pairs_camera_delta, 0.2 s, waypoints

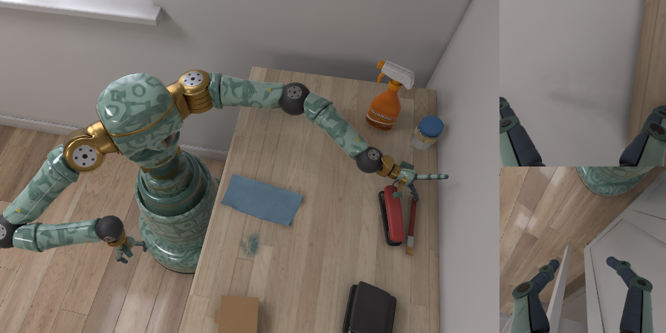R -334 259 1129, 13 58 80, 84 -50 22, 50, tips 0 -31 97, 0 30 97. L 451 60 939, 88 44 -15, -6 43 90, 83, tips 0 73 79, 0 -73 80. Camera 1829, -5 -48 -88

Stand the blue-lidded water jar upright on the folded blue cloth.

R: position x=+0 y=+0 z=+0 rotation rx=+0.0 ry=-0.1 rz=+0.0 thumb thumb_x=+0 thumb_y=+0 thumb_z=+0 index index_x=+0 index_y=+0 index_z=+0 | L: position x=+3 y=-21 z=+15 rotation rx=+0.5 ry=-0.8 rz=-1.9 thumb thumb_x=+0 thumb_y=+7 thumb_z=-11 index index_x=+0 index_y=+0 index_z=+0
